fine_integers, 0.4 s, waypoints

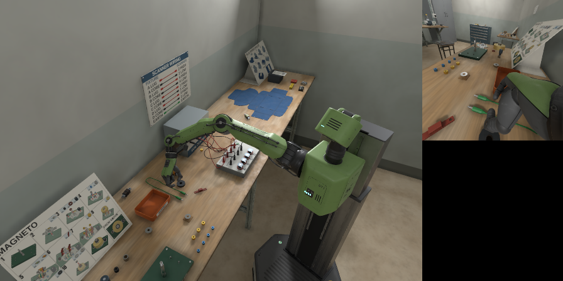R 424 -563 49, -10 40 -91, 97 26 0, 13, tips 17 27 107, 18 67 108, 7 44 74, -10 40 66. Base. Camera 921 276 1059, -52 -60 -61, -75 67 -1
42441,-56276,4875,-16970,-22053,-3690,1329,1744,2705,10663,1766,6678,10819,664,4390,7400,-991,3996,6586,0,0,0

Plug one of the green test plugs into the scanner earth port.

40874,-53248,224,-16496,-21953,-3836,1345,1737,2689,10663,1766,6691,10825,665,4391,7410,-990,4006,6566,3,0,1
